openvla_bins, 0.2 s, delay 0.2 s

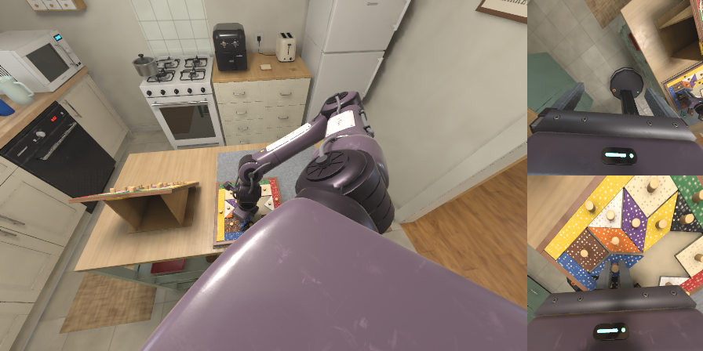R -77 160 713, -15 53 83, 51 -68 52, 13. L -504 173 201, 0 61 79, 54 -66 51, 110. Base. Head -57 52. Camera 718, 0 -61 -79

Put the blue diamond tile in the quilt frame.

128 131 132 128 128 128 18 128 128 128 128 128 128 255 128 128 128 128 128
